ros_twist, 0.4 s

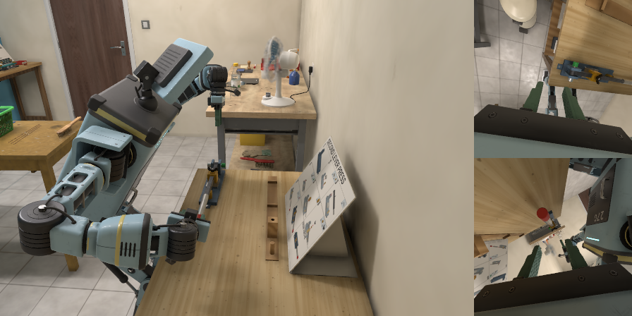R 359 -347 138, -9 95 -31, -97 0 25, 47. L 354 268 210, 0 -19 -98, 0 -98 19, 39. Base. Camera 569 -1184 732, -8 90 -43, 100 9 -1

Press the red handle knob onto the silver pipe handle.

right_twist: {linear: {x: 0.003, y: -0.050, z: 0.078}, angular: {x: 0.01, y: 0.00, z: 0.00}}
right_gripper: {position: 0.047}
left_twist: {linear: {x: 0.000, y: 0.000, z: 0.000}, angular: {x: 0.00, y: 0.00, z: 0.00}}
left_gripper: {position: 0.039}
cmd_vel: {linear: {x: 0.000, y: 0.000}, angular: {z: 0.000}}
